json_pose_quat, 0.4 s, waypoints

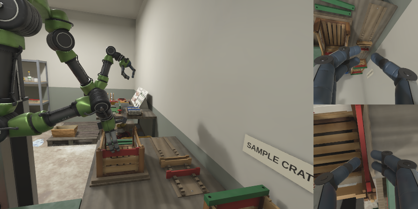R 394 -170 156, 26 -11 -96, -4 -99 11, 18, tips 0 -18 146, 12 17 147, -12 17 147. L 500 336 471, 32 -43 -85, 95 22 24, 18, tips 0 18 145, 12 -17 146, -12 -17 146. Base. Camera 393 -850 490, 26 95 -18, 97 -25 6
{"right": {"position": [0.394, -0.170, 0.156], "rotation": [0.056, 0.990, -0.011, 0.130], "gripper": 0.018, "thumb": [0.000, -0.018, 0.146], "index": [0.012, 0.017, 0.147], "middle": [-0.012, 0.017, 0.147]}, "left": {"position": [0.500, 0.336, 0.471], "rotation": [0.269, 0.623, 0.731, -0.063], "gripper": 0.018, "thumb": [0.000, 0.018, 0.145], "index": [0.012, -0.017, 0.146], "middle": [-0.012, -0.017, 0.146]}, "base": [0.000, 0.000, 0.000]}

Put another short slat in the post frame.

{"right": {"position": [0.544, -0.148, 0.193], "rotation": [0.048, 0.994, -0.002, 0.102]}, "left": {"index": [0.012, -0.016, 0.146]}}
